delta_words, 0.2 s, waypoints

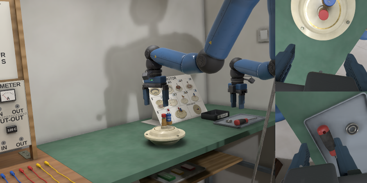R 519 324 1551, -1 100 0, -41 0 91, 48. L 69 236 1303, 0 100 -1, 77 0 -64, 94. Base. Camera 438, -1 14 99, 100 6 0

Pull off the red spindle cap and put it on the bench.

R right 44 down 7 away 37 ccw 7 tipright 1 L right 2 down 1 away 9 cw 2 B500500500
